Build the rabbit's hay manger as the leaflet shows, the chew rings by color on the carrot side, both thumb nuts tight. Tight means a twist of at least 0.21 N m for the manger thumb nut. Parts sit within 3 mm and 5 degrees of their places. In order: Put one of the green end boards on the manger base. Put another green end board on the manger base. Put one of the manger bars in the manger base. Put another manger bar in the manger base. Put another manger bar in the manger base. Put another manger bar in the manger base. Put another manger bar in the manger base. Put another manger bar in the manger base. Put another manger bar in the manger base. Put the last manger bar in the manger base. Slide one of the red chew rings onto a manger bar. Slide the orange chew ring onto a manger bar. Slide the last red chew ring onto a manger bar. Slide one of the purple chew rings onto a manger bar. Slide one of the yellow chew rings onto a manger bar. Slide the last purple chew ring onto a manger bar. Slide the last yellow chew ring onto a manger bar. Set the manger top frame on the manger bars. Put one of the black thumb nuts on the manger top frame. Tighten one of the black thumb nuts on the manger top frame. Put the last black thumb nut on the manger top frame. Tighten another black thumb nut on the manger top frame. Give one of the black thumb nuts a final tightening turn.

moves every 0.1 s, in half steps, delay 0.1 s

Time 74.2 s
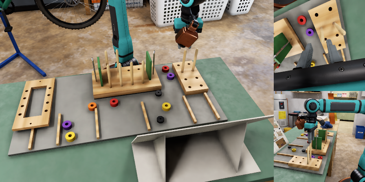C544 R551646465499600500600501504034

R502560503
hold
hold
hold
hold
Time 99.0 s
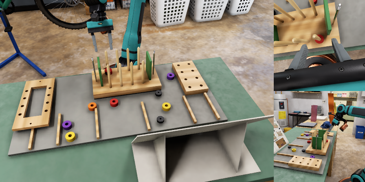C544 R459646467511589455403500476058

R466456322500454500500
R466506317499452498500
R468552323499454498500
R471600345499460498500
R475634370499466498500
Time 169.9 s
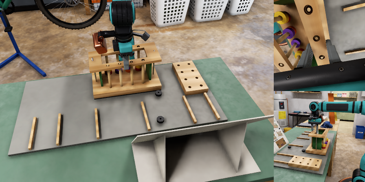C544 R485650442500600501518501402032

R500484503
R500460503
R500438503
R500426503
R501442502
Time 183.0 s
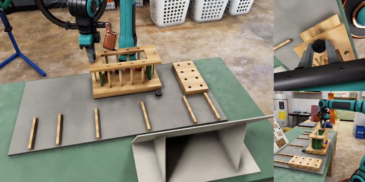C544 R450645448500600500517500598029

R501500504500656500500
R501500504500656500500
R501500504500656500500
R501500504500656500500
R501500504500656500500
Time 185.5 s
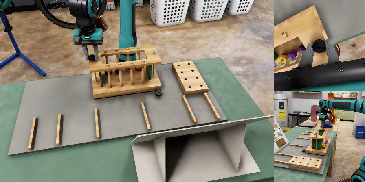C544 R450646449499600500400499502029

hold
R501500502500454500510
R501500502500410500507
R501500502500370500500
R500498503500352500500
R500498503500346500500
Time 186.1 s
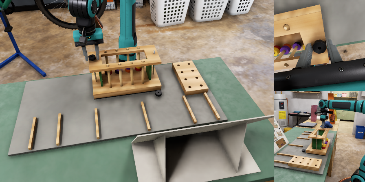C544 R450646448500600500402500478036

R500498503500346500500
R501498502500344500500
R501498502500344500500
R501498502500344500500
R501498502500346500500
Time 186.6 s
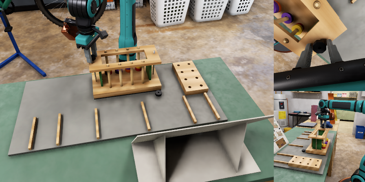C544 R450646448500600500475500403036

R502498503500346500500
R501498504497346500500
R500498503497344500500
R500498503499344498500
R501498502500344500500
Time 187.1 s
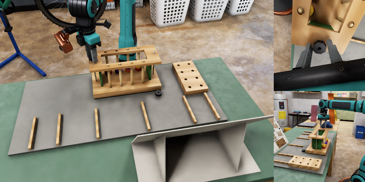C544 R450646449500600500569500427036

R501498502500344500500
R501498502500344500500
R500498503500346500500
R500498503500346500500
R500498503499346498500
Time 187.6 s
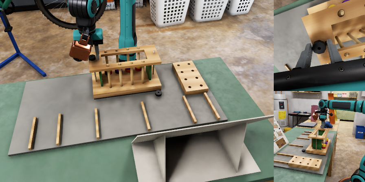C544 R450646448500600500598500521036

R500498503499344498500
R501498502499344498500
R501498502500344500500
R501498502500344500500
R500498503500344500500
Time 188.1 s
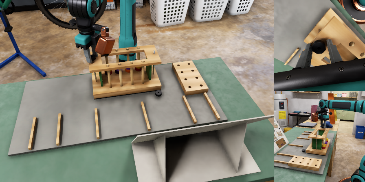C544 R450646449500600500534500594036

R500498503500346500500
R500498503500402500500
R501498502500488500500
R501498502500572500464
R501498502500624500500
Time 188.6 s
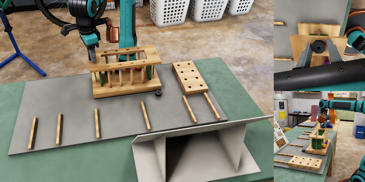C544 R450646449500600500456500590036

R500498503500646500500
R500498503500654500500
R500498503500656500500
R500498503500656500500
R500498503500656500500
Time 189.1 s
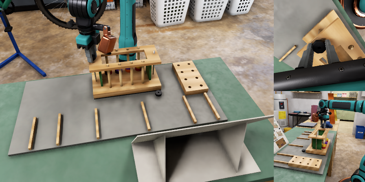C544 R450646448500600500542500591028

R501498504500654500500
R501498504500656500500
R501498504500656500500
R501498504500656500500
R501498504500656500500
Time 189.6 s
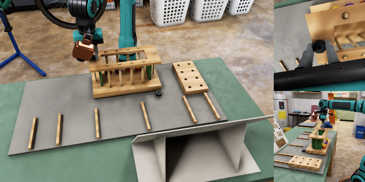C544 R450646448500600500599500512028

R502498503499656498500
R502498503499656498500
R502498503499654498500
R502498503499654498500
R502498503499654498500
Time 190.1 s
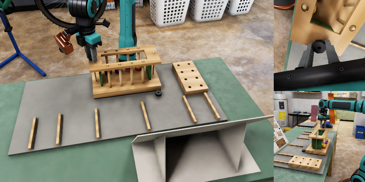C544 R449646448500600500570500429028

R502498503499656498500
R502498503499656498500
R502498503500656500500
R502498503500656500500
R504498502500656500500
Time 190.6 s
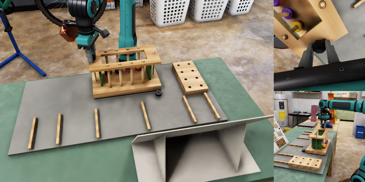C544 R449646449500600500467500405028

R503498500500656500500
R503498500500656500500
R501498502498642501500
R501498502498602501500
hold
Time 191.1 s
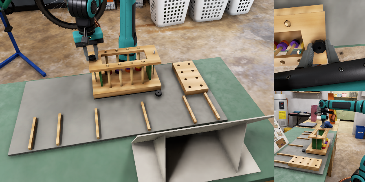C544 R449646449500600500403500477028

hold
hold
hold
hold
R501498502500456500510
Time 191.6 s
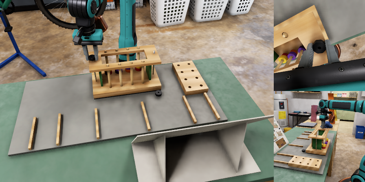C544 R450646449500600500400500502028

R501498502498410501508
R501498502498370501500
R501498502498352501500
R501496502500348500500
R501498502501346502500
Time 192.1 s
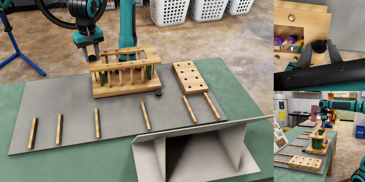C544 R450646449500600500418500443036

R501498502500346500500
R500498503498344501500
R500498503498344501500
R500498503498344501500
R501498502498344501500
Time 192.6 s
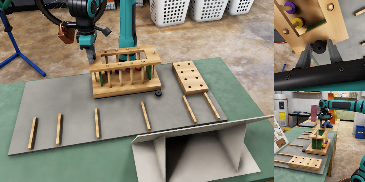C544 R450646448500600500505500400036

R501498502500344500500
R501498502500344500500
R500498503500346500500
R500498503500346500500
R500498503499346498500
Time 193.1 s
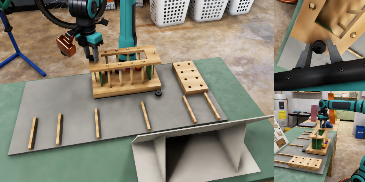C544 R450646448500600500588500452036

R501498502499344498500
R501498502499344498500
R501498502500344500500
R500498503500344500500
R500498503500346500500
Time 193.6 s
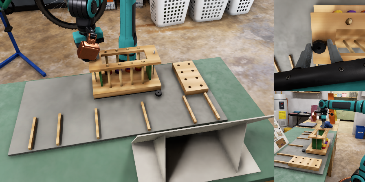C544 R450646448500600500587500549036

R500498503500346500500
R500498503500346500500
R501498502500344500500
R501498502500344500500
R501498502500346500500
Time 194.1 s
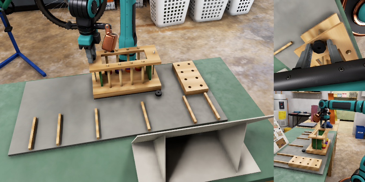C544 R450646449500600500515500599036

R500498503500402500500
R500498503500488500500
R500498503502572499464
R501498502502624499500
R501498502500646500500
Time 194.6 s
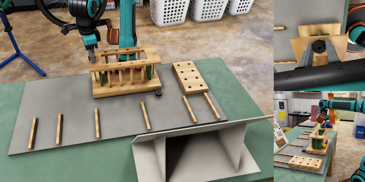C544 R450646449500600500467500594029

R501498502500652500500
R501498502500654500500
R501498502500656500500
R501498502500656500500
R501498502500656500500
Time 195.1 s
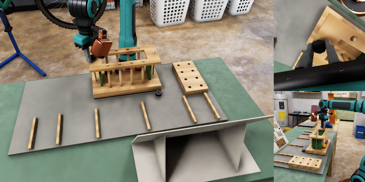C544 R450646448500600500567500574029

R501498502500656500500
R501498502500656500500
R502498503500656500500
R502498503500654500500
R502498503500654500500
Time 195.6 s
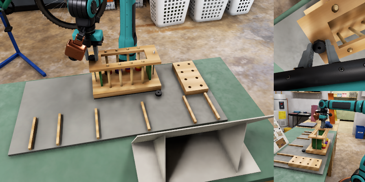C544 R449646448500600500600500492029

R502498503500654500500
R502498503500656500500
R502498503500656500500
R502498503500656500500
R504498502500656500500
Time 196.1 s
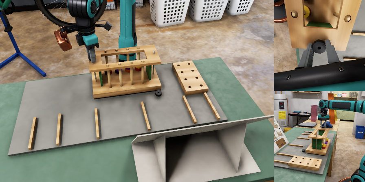C544 R449646448500600500537500407029

R504498502500656500500
R504498502500656500500
R503498500500654500500
R503498500500654500500
R503498500500654500500
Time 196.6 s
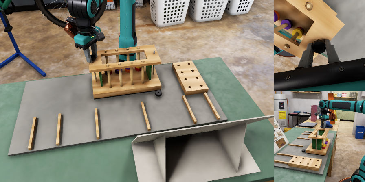C544 R449646449500600500440500420029

R503498500500656500500
R503498500500642500500
R503498500500602500500
hold
hold
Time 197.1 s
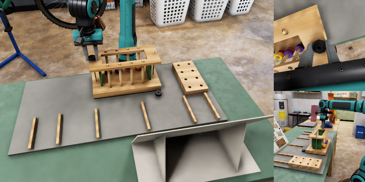C544 R449646449500600500400500491029

hold
hold
hold
R503498500500456500510
R503498500498410501507
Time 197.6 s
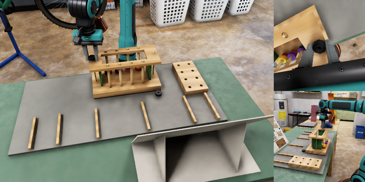C544 R450646449500600500400500502029

R501498502498370501500
R500496503498352501500
R500496503500346500500
R500498503500346500500
R501498502500346500500
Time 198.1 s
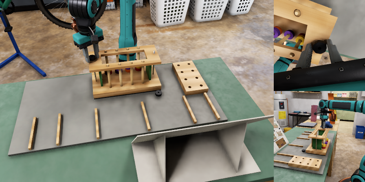C544 R450646448500600500424500435036

R501498502500344500500
R501498502498344501500
R500498503498344501500
R500498503498344501500
R500498503500346500500
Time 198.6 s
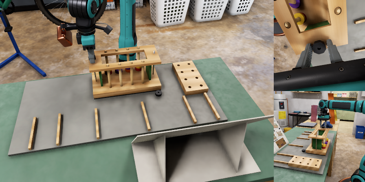C544 R450646448500600500525500403036

R501498502500346500500
R501498502500346500500
R501498502500344500500
R500498503499344498500
R500498503499344498500
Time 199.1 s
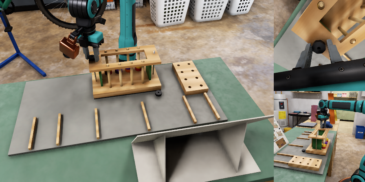C544 R450646448500600500595500470036

R500498503499344498500
R500498503500344500500
R501498502500344500500
R501498502500346500500
R501498502500346500500
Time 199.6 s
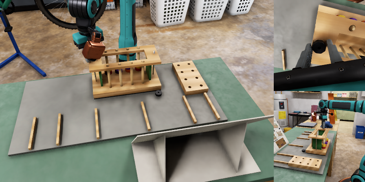C544 R450646448500600500575500566036

R500498503500346500500
R500498503500344500500
R500498503500344500500
R501498502500346500500
R501498502500402500500
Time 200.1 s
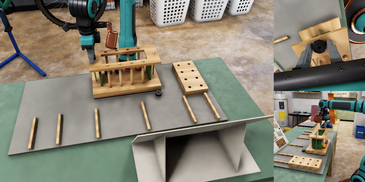C544 R450646449500600500494500600036

R501498502502488499500
R501498502502572499464
R500498503500624500500
R500498503500646500500
R500498503500652500500
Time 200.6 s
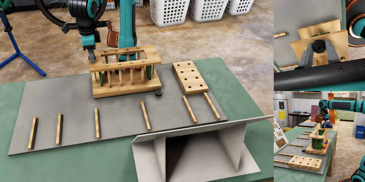C544 R450646448500600500493500600029

R500498503500656500500
R500498503500656500500
R500498503500656500500
R501498504500656500500
R501498504500656500500
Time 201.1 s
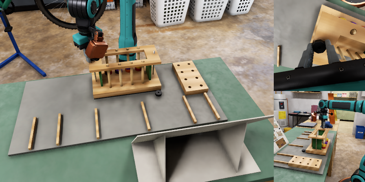C544 R450646448500600500574500567029

R501498504500656500500
R501498504500656500500
R501498504500656500500
R502498503500656500500
R502498503500656500500
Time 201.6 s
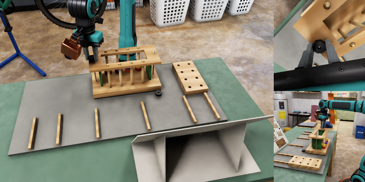C544 R449646448500600500593500463029

R502498503500656500500
R502498503500656500500
R502498503500654500500
R502498503500654500500
R504498502500656500500
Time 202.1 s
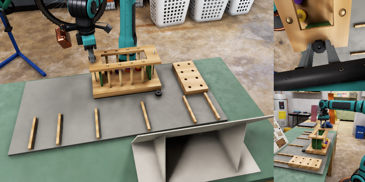C544 R449646448500600500517500402029

R504498502500656500500
R504498502500656500500
R504498502500656500500
R504498502500656500500
R503498500500656500500
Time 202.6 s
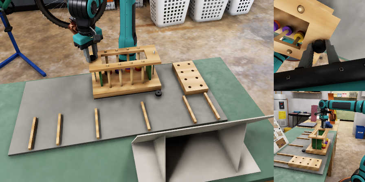C544 R449646449500600500426500433029

R503498500500642500500
R503498500500602500500
hold
hold
hold
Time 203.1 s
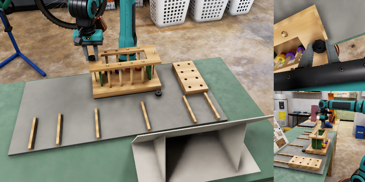C544 R449646449500600501400500500029

hold
hold
R503498500498500501515
hold
hold
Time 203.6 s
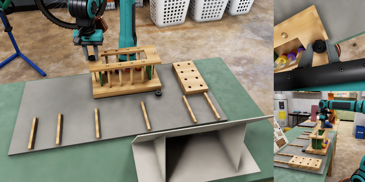C544 R450646449500600501400500502030

hold
hold
R500498503
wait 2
R501472502
R503450500497496500500
R512442496490486500500
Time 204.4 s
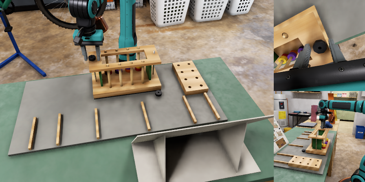C544 R450646448499600500400499502044

R527450490482470499510
R556470482475448496500
R587482474472426493500
R620492464473404490500
R644496460473388487500
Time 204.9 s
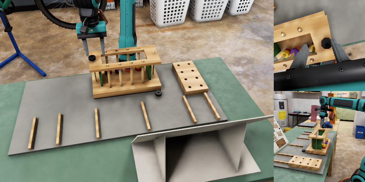C544 R454638447501600491401500486054

R663496458475378483500
R671496460477374479500
R675496462481372477500
R676496463486372473500
R670502468490370473500
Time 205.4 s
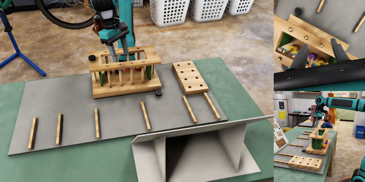C544 R485638438523596484442501418054

R660510472496370474500
R638528479500368476500
R615544485503368480500
R587568494505366484500
R562588500506366488500
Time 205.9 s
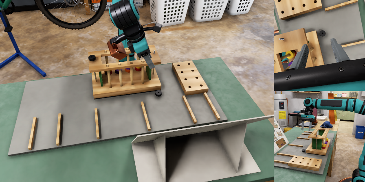C544 R513641433540591510523501403054

R537608503505366494500
R518620504505368496500
R506624505502372499500
R501618504502380499500
R498598504502400499500
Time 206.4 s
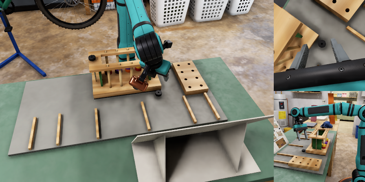C544 R521660432520589542589501455054

R497574502502424499500
R498544501500452500500
R498522501
hold
hold
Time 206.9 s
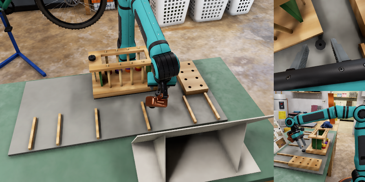C544 R521675433498588547600500503054

hold
hold
R500518503
R500538503
R500552503
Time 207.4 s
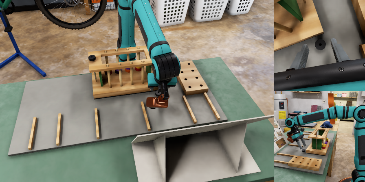C544 R521676433498588547600500504054

R498550501
R498534501
R498518501
hold
hold
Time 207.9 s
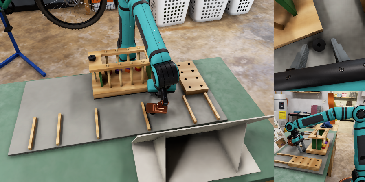C544 R521684433498588547600500504054

hold
hold
R500498503500500500460
R500498503500500500460
R500498503500500500460
R498498501500500500471
